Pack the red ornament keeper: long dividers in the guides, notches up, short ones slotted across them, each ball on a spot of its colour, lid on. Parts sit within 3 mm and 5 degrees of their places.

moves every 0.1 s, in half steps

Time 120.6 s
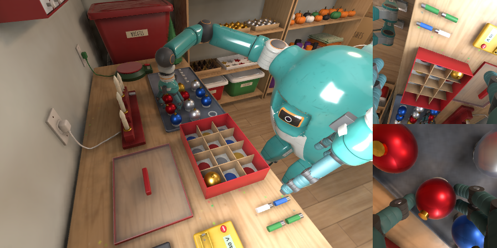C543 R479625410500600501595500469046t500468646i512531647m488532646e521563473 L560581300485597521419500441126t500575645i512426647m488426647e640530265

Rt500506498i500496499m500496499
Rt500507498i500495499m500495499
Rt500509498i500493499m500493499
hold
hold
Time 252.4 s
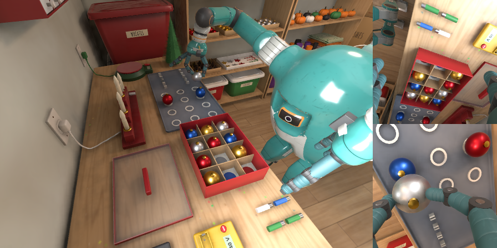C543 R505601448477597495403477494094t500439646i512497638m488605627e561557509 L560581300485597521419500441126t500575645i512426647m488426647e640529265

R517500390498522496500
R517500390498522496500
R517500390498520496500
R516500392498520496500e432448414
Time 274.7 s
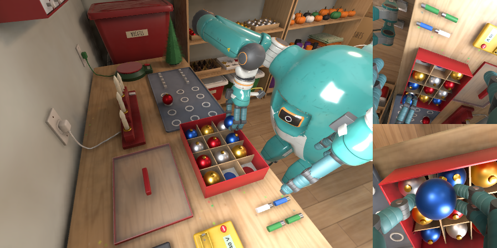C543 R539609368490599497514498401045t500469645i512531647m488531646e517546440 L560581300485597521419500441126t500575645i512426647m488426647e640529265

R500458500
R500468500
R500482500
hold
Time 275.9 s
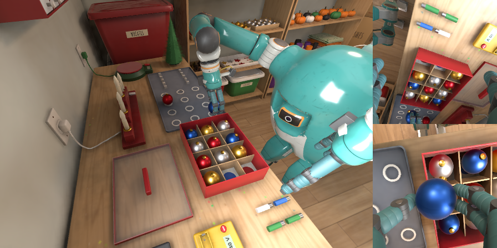C543 R523603383520598495520491403045t500469645i512531647m488531646e518554460 L560581300485597521419500441126t500575645i512426647m488426647e640529265

R433504563499490464500
R442506554499490464500
R452514544500490467500
R461532536500492480500e494522498
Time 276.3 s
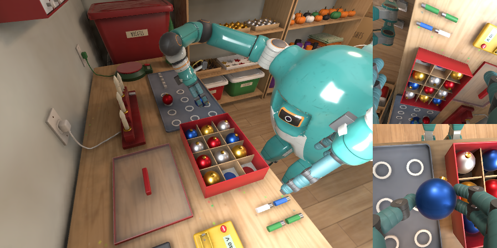C543 R511604395546589496524484404045t500469645i512531647m488531646e517561464 L560581300485597521419500441126t500575645i512426647m488426647e640529265

R467548530500496490500
R481550518
R492544507
R498524499
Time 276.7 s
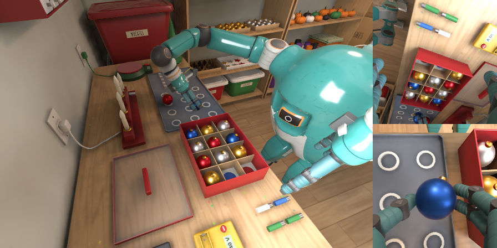C543 R507614399550587497525482405045t500469645i512531647m488531646e517566465 L560581300485597521419500441126t500575645i512426647m488426647e640529265

R500508500
hold
R500500500
R500504500
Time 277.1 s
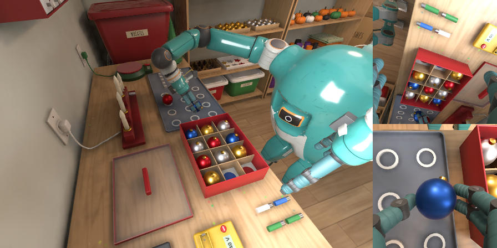C543 R507615399550587497525483405045t500469645i512531647m488531646e516566465 L560581300485597521419500441126t500575645i512426647m488426647e640529265

R498518499
R497532500501500498500
R497538500
R498534499
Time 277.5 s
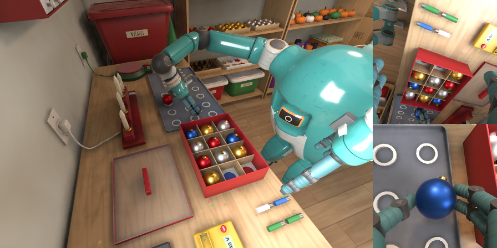C543 R506620399550586498525483405045t500469645i512531647m488531646e516569465 L560581300485597521419500441126t500575645i512426647m488426647e640529265

R500528500
R500520500
R500514500
R500510500
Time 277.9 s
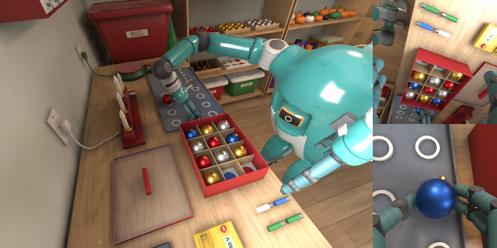C543 R506625399550586498525483405045t500469645i512531647m488531646e516571465 L560581300485597521419500441126t500575645i512426647m488426647e640529265

R500506500
hold
hold
hold
Rt500504500i500496500m500497500
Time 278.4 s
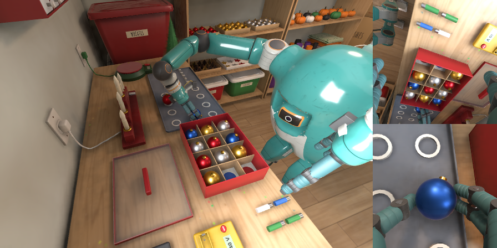C543 R506626399550586498525483405045t500469645i512531647m488531646e516572465 L560581300485597521419500441126t500575645i512426647m488426647e640529265

Rt500499500i500499500m500499500
Rt500499500i500502500m500502500
Rt500498500i500503500m500503500
Rt500497500i500504500m500504500
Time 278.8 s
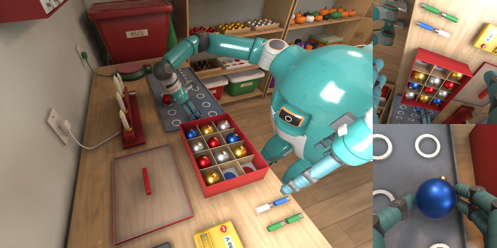C543 R506626399550586498525483405049t500467645i512534647m488533646e516572465 L560581300485597521419500441126t500575645i512426647m488426647e640529265

Rt500492500i500508500m500508500
Rt500491500i500508500m500508500
hold
hold
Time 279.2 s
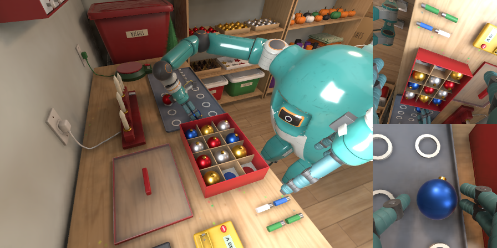C543 R506626399550586498525483405066t500458645i512541647m488541646e516572465 L560581300485597521419500441126t500575645i512426647m488426647e640529265

hold
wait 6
R499496502e500488497
R494490501e501486498
R492484501e500494497
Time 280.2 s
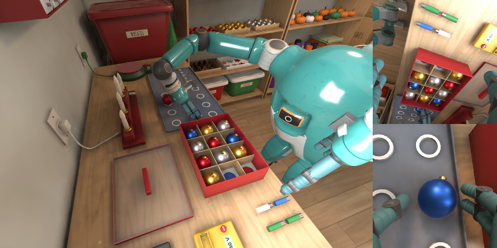C543 R506625399550586498525483405067t500457645i512542647m488542646e516570464 L560581300485597521419500441126t500575645i512426647m488426647e640529265

R490484500e500498497
R486476502e499492494
R477458500e496482485
R478440499
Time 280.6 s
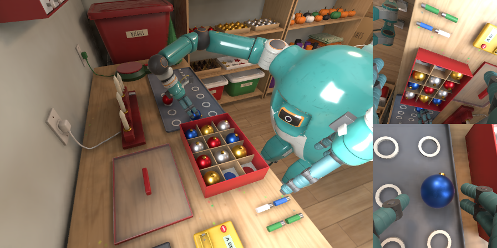C543 R502619399550586498525483405067t500457645i512542647m488542646e515568463 L560581300485597521419500441126t500575645i512426647m488426647e640529265

R488420499
R500422500501500506500
R507446500501500516500
R514474498502502527500
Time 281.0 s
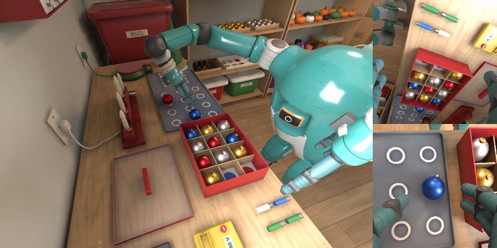C543 R501604399545589498526485405067t500457645i512542647m488542646e516562462 L560581300485597521419500441126t500575645i512426647m488426647e640529265

R517488498503504532500
R517494498502504534500
R517496498502502537500e520474530
R516498499502502537500e518476523
